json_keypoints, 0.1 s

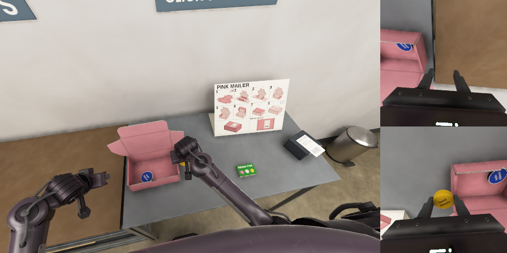R 474 -57 109, 30 1 -95, -3 100 0, 50. L 439 289 150, 49 2 -87, -3 100 0, 50. Base. Head -12 50. Camera 129 -16 771, 62 -13 -77, -20 -98 0
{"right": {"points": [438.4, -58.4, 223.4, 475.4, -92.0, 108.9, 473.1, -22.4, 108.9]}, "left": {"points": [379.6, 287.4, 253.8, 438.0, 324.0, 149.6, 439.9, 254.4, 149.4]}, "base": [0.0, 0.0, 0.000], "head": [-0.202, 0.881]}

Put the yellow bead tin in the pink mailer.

{"right": {"points": [438.6, -61.9, 223.2, 475.5, -92.3, 108.6, 473.4, -28.3, 108.8]}, "left": {"points": [379.8, 284.0, 254.6, 438.2, 320.8, 150.5, 440.1, 251.2, 150.2]}, "base": [-1.6, 19.8, 0.000]}
